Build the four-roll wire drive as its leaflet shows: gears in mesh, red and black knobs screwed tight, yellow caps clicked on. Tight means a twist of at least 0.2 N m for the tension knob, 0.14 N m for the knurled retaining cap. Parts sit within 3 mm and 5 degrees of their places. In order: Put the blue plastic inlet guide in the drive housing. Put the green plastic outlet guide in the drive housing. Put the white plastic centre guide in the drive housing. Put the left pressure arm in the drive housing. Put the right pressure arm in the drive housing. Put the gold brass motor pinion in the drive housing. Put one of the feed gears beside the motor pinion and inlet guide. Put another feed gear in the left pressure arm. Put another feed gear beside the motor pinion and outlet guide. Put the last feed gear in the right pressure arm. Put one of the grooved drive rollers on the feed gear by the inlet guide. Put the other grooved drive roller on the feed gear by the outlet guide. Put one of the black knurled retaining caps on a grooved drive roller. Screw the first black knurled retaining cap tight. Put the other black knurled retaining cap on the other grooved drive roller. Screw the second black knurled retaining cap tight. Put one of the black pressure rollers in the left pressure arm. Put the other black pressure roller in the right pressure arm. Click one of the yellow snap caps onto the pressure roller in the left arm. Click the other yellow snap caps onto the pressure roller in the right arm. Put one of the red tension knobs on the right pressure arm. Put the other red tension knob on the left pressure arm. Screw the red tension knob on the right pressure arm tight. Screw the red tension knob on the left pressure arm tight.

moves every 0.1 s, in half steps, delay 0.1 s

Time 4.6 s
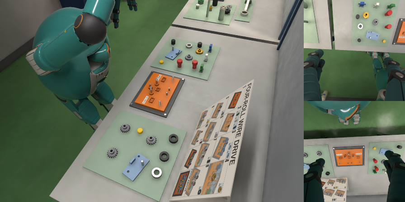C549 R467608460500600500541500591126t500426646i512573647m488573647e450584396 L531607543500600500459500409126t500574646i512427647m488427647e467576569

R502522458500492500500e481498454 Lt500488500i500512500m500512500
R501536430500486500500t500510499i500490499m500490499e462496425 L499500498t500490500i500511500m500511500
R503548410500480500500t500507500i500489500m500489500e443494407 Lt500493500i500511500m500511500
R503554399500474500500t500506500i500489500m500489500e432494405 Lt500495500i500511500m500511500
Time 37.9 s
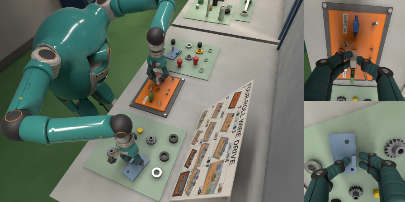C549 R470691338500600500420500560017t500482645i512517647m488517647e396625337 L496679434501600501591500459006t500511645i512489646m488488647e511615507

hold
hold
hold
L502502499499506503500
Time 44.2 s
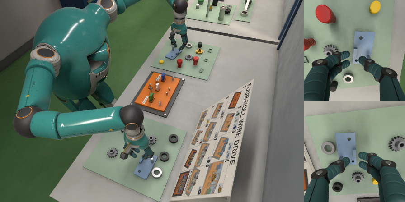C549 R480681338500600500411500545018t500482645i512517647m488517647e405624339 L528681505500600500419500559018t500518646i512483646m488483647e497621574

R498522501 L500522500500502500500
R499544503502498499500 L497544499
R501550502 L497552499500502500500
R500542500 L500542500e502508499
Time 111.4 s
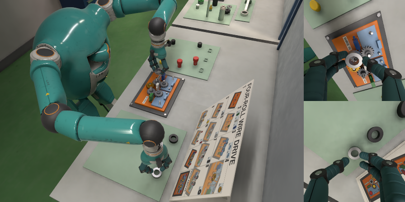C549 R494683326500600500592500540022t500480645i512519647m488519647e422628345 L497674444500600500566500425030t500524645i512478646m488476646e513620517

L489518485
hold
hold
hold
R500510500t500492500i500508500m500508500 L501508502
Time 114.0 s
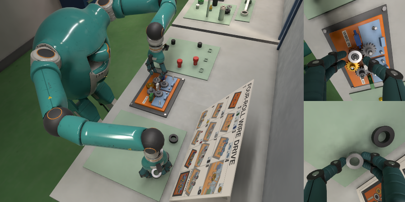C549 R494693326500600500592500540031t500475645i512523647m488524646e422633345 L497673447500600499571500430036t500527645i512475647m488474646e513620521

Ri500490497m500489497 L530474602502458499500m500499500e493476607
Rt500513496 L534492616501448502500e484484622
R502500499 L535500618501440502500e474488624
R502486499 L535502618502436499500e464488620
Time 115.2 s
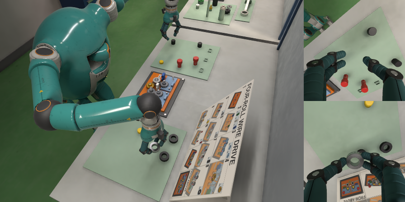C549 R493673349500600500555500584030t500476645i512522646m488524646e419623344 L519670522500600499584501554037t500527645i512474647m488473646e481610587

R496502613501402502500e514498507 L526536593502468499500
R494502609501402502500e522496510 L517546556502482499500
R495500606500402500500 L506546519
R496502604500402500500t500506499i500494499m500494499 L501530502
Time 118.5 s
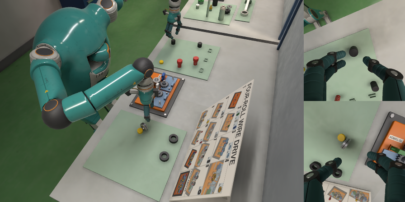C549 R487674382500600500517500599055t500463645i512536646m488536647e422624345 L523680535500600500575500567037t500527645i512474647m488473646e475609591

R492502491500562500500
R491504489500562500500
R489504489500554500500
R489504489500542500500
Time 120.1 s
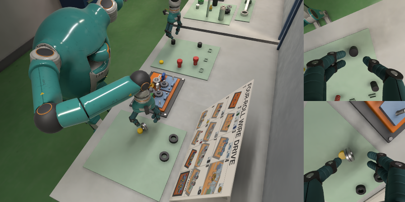C549 R485685378500600500594500534055t500463645i512536646m488536647e418627343 L523680535500600500575500567037t500527645i512474647m488473646e475609591

R500506500
R509498505
R521494509
R523494508
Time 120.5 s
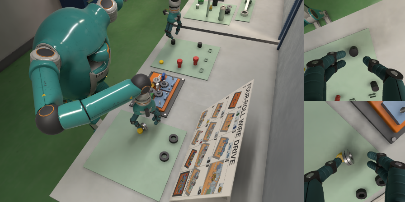C549 R486687378500600500594499534055t500463645i512536646m488536647e420628344 L523680535500600500575500567037t500527645i512474647m488473646e475609591

R518494506
R515496505
R513496505
R510498504
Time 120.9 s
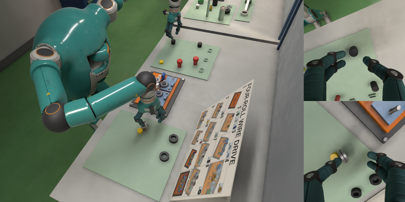C549 R490685380500600500594500534056t500463645i512536646m488536647e424628346 L523680535500600500575500567037t500527645i512474647m488473646e475609591

R507496501
R500480500
R493464499
R480470493
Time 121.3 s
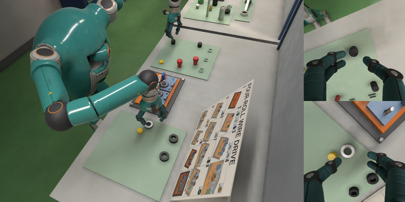C549 R491681380500600500594500534056t500463645i512536646m488536647e424626346 L523680535500600500575500567037t500527645i512474647m488473646e475609591

R469484489
R476496490
hold
R500500500
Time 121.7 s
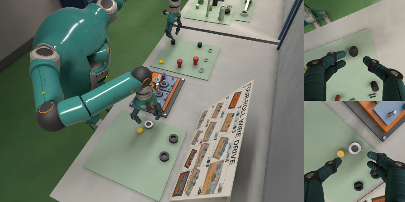C549 R486679378501600500594499534056t500463645i512536646m488536647e419625344 L523680535500600500575500567037t500527645i512474647m488473646e475609591

hold
R500500500500498500500t500504500i500496500m500496500 L500502500t500498500i500502500m500503500
R499502503500486500500t500505500i500495500m500495500 L498518501t500497499i500503499
R500506504500470500500t500505500i500495500m500495500 L496536502t500498500i500502500
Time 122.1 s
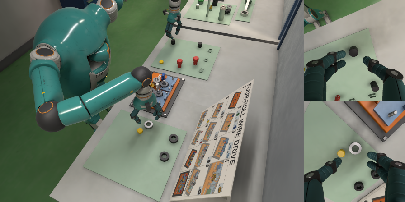C549 R486679378501600500593499536052t500465645i512534646m488534647e420625344 L523681535500600500575500567035t500526645i512474647m488475646e475609591

R500508504498454501500t500504500i500495500m500495500 L498544501t500496499i500503499m500502499
R500506504498446501500t500504500i500497500m500497500 L500542500t500501500i500499500m500500501
R500506504500444500500t500502500m500498500e503498501 L500524500t500501500i500500501m500500501
R500506504500446500500t500504499i500497499m500497499 Lt500501501
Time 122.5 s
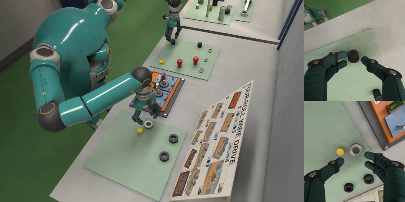C549 R486681379500600500575500566042t500470645i512529647m488530647e420626344 L523690535500600500575500567031t500524645i512476646m488476647e477611590

R500506504500450500500t500500501i500499500m500499500
R502506504500454500500t500499500 L500500500
R501506502500456500500 Lm500500499
R499506503500458500500
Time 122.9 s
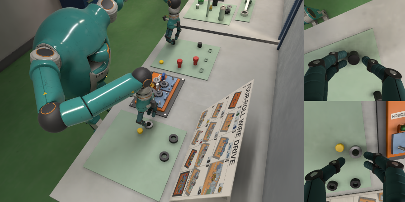C549 R486682380500600500546500589041t500471646i512528646m488528646e421627344 L523690535500600500575500567032t500525646i512476647m488476647e476611590

R500506504500462500500
R500504504500470500500
R501502502500482500500
hold
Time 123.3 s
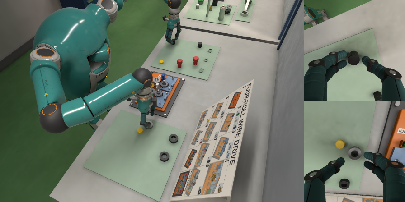C549 R486683381500600500521500598041t500470645i512528646m488529647e421628344 L523690535500600500575500567032t500525646i512476647m488476646e476611590

R500500500
hold
R500504500
R500522500
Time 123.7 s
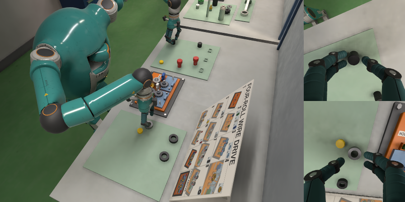C549 R486683381500600500521500598041t500470645i512528646m488529647e421628344 L523690535500600500575500567032t500525646i512476647m488476646e476611590

R500542500
R499548498
R500542500
R500526500e500504500
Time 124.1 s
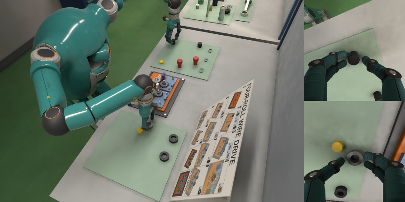C549 R486693381500600500521500598041t500470645i512528646m488529647e421632344 L523690535500600500575500567032t500525646i512476647m488476646e476611590

hold
hold
L500500500
Rt500504500i500496500m500496500
Ri500495500m500495500
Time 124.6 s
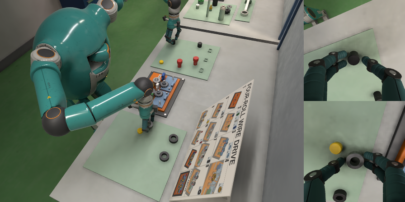C549 R486694381500600500521500598040t500471645i512527646m488528647e421632344 L523690535500600500575500567032t500525646i512476647m488476646e476611590

R500502500t500504500m500495500
Rt500504500i500495500m500495500
Rt500501500i500495500m500499500
Rt500502500i500499500m500499500
Rt500507498i500496498m500495498
Rt500512496i500493497m500491497
Rt500513496i500491497m500490497
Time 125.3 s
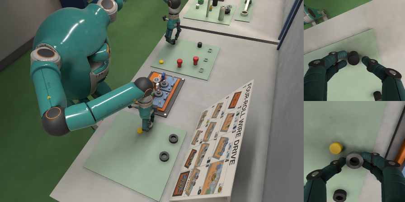C549 R486694380500600500521500598031t500475645i512522646m488523646e421632344 L523690535500600500575500567032t500525646i512476647m488476646e476611590

R501502502i500491498
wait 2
R500498500
R500482500
R501458502
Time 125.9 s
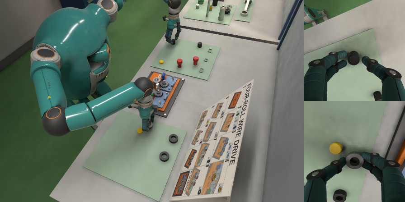C549 R486691381500600500521500598030t500475645i512522646m488523646e421631344 L523690535500600500575500567032t500525646i512476647m488476646e476611590

R501426508499488498500
R501406519500468500500
R503420549500436500500
R505452578498408501500
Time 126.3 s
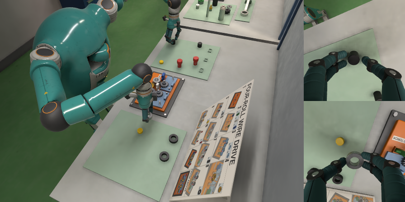C549 R487675386500600500495500600030t500475645i512522646m488523646e424625346 L523690535500600500575500567032t500525646i512476647m488476646e476611590

R506482586498396501500e550494531
R506494586500392500500e548498532
R505498585500394500500e550504535
R506502586500394500500e554508540
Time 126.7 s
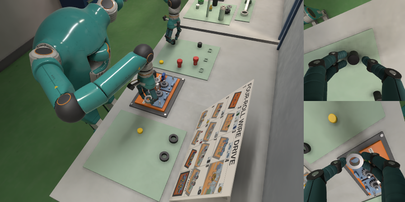C549 R488673405500600500425500566030t500475645i512522646m488523646e435625354 L523690535500600500575500567032t500525646i512476647m488476646e477611590

R508500592500396500500e558506549
R506504597500402500500e558508554
R504512576502434499500
R502524547502470499500
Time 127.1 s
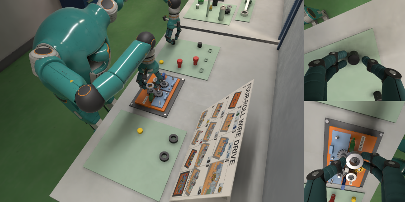C549 R489674424500600500400500505030t500475645i512522646m488523646e446626364 L523690535500600500575500567032t500525646i512476647m488476646e476611590

R500520522502490499500
R500506506
R500500500500500500500
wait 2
R499506498
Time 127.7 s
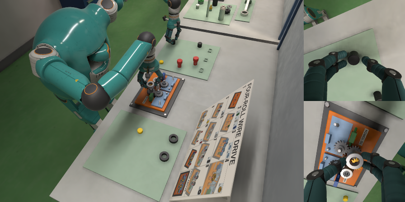C549 R490677427500600500400500500030t500475645i512522646m488523646e448628366 L523690535500600500575500567032t500525646i512476647m488476646e476611590

R499514498
R499520498
R500522500
R500520500
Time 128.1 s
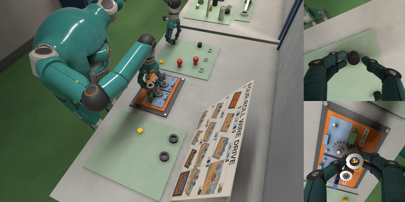C549 R489681427500600500400500501030t500475645i512522646m488523646e448630365 L523690535500600500575500567032t500525646i512476647m488476646e476611590

R500518500
R500518500
R500518500
hold
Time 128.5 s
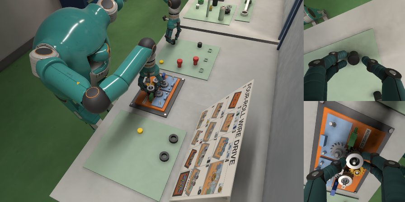C549 R489685427500600500400500501030t500475645i512522646m488523646e448633365 L523690535500600500575500567032t500525646i512476647m488476646e476611590

R500502500
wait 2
Rt500506499i500495499m500496499 Lt500495500i500506499m500504500
Rt500501500i500499500m500499500 L500502500
R502498499t500499500i500501500m500501500 Lt500495500i500506500m500504501
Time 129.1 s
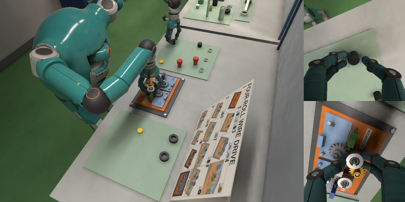C549 R489685427500600500400500500031t500475645i512522646m488523646e448633365 L523690535500600500575500567027t500522646i512479647m488478646e476611590

R502496499t500498500i500502500m500502500 Lt500495500i500505500m500504500
R500482500 Lt500495500i500505500m500505500
R500462500 Lt500499500i500502500m500505500
R501432497500506500500i500502500m500501500 Lt500497499i500502499m500502499
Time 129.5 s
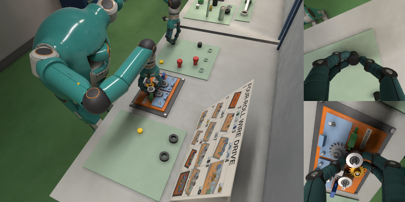C549 R490682427500600500400500500035t500473645i512524647m488525646e448631365 L523690535500600500575500567019t500518646i512483647m488482647e477611590

R503414488500514500500 Lt500493497i500505498m500504498
R515422454500536500500i500502500m500501500 Lt500488495i500508497m500507497
R529446418500562500500m500501500e468462470 L497498499i500508497
R538472395500582500500 L499482498i500509497m500508497
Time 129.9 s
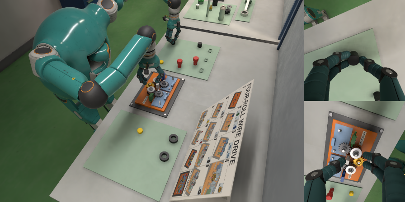C549 R492666420500600500402500521036t500473645i512526647m488526646e444622362 L523690535500600500575500567017t500517645i512484647m488482646e476611590

R541492387500592500500m500501500 L499460498
R539500388501596502500t500499500 L498432496500498500500
R539500392500600500500 L496412484
R541500391500600500500 L487424449500496500500
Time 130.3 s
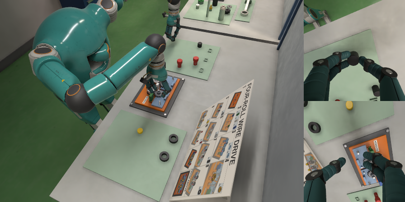C549 R501664395500600501439499579038t500472645i512527647m488527646e438621356 L522679534500600500574500567017t500517645i512484647m488482646e474608591

R541502387500598500500e491492493 L475450411501492502500
R540508385498592501500 L470476389501488502500
R540518394497582499500 L468494383500488500500e576516439
R529554425499560498500 L467500381500486500500
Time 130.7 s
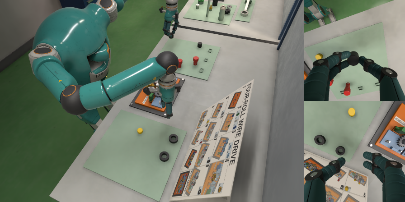C549 R510666368500600500514500599038t500472645i512527647m488527646e438620356 L516670512500600500569500573017t500517645i512484647m488482646e488612581

R516586456499538498500 L467500381500486500500
R507586480498518501500 L467502381498486501500
R502560495 L466500380498484501500
R501530502499500498500 L466500384498484501500
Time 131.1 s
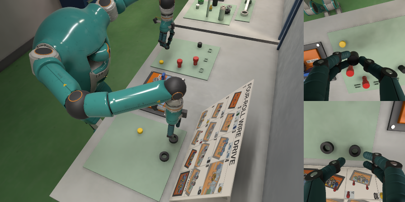C549 R512681362499600500531500595038t500472645i512527647m488527646e438628356 L509670489500600500562500579017t500517645i512484647m488482646e505616560

L466502384500486500500e545502385
L465500382500486500500
L465500382500488500500
L467502386497490499500
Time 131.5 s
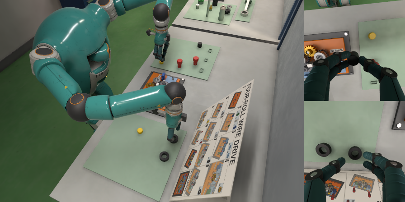C549 R512683362500600500531500595038t500472645i512527647m488527646e438629356 L502670463500600501553499585017t500517645i512484647m488482646e513616534

L470506393497492499500
L479516424
L486524456498498501500
L495516483
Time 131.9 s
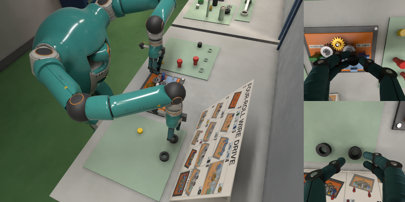C549 R512683362500600500531500595038t500472645i512527647m488527646e438629356 L496672444500600501548499587017t500517645i512484647m488482646e513618516

L498506496
hold
L500500500
R500504500t500499500i500502500m500502500
